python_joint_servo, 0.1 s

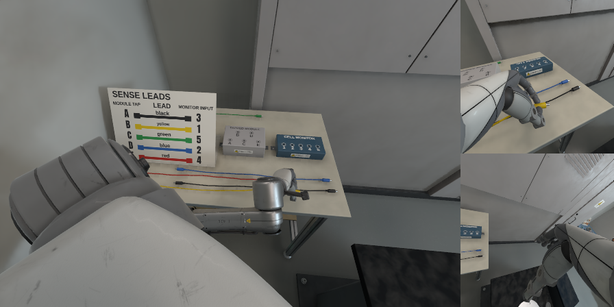R joints 94 62 -45 107 -100 103 -118, 544 -144 558, 0 0 -100, 100 0 0, 104, tips 9 -10 133, 25 112 135, 7 113 135, -11 113 131. L joints 1 23 -41 120 -20 -74 94, 518 151 61, 31 -36 -88, -81 -59 -4, 0, tips 18 -39 122, 20 -61 124, 7 -48 67, -11 -46 60. Torso joints 863. Base. Head 46 51. Camera 108 54 706, 44 46 -77, 72 -70 0
right.servo_j([1.633, 1.077, -0.789, 1.871, -1.747, 1.801, -2.052])
right.gripper.move(0.104)
right.move_thumb(0.009, -0.010, 0.133)
right.move_index(0.025, 0.112, 0.135)
right.move_middle(0.007, 0.113, 0.135)
right.move_ring(-0.011, 0.113, 0.131)
left.servo_j([0.011, 0.403, -0.722, 2.088, -0.346, -1.295, 1.645])
left.gripper.move(0.000)
left.move_thumb(0.018, -0.039, 0.122)
left.move_index(0.020, -0.061, 0.124)
left.move_middle(0.007, -0.048, 0.067)
left.move_ring(-0.011, -0.046, 0.060)
torso.move(0.863)
base.move(0.000, 0.000, 0.000)
head.move(0.799, 0.882)

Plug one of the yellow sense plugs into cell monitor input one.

left.servo_j([0.138, 0.433, -0.757, 2.159, -0.288, -1.534, 1.502])
left.move_thumb(0.019, -0.057, 0.114)
left.move_index(0.022, -0.044, 0.113)
base.move(0.000, 0.000, -0.001)
